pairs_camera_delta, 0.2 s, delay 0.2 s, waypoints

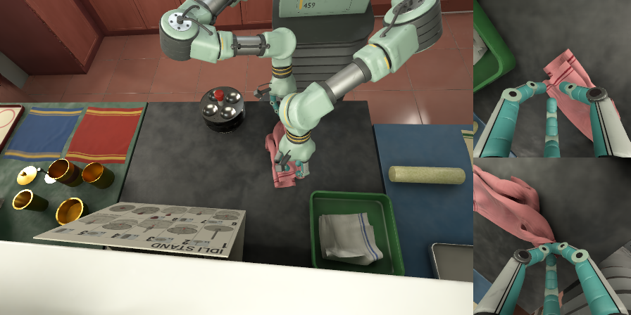R 163 -154 855, 16 69 71, 8 -72 68, 0, tips 0 -6 148, 5 2 147, -9 4 148. L 177 30 743, 14 57 81, -98 -1 18, 24, tips 0 22 147, 16 -10 147, -16 -10 147. Base. Camera 751, -12 -44 -89

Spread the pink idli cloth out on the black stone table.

R: position x=-1 y=+1 z=+0 grip=+29 thumb thumb_x=+0 thumb_y=+24 thumb_z=-16 index index_x=-28 index_y=-15 index_z=-24 middle middle_x=+30 middle_y=-15 middle_z=-23 | L: position x=+2 y=+23 z=+11 rotation rx=-0.5 ry=+0.7 rz=+15.0 grip=+14 thumb thumb_x=+0 thumb_y=+5 thumb_z=+0 index index_x=+8 index_y=-3 index_z=+0 middle middle_x=-7 middle_y=-4 middle_z=+0 | base forward=+0 left=+0 turn_left=+0.0
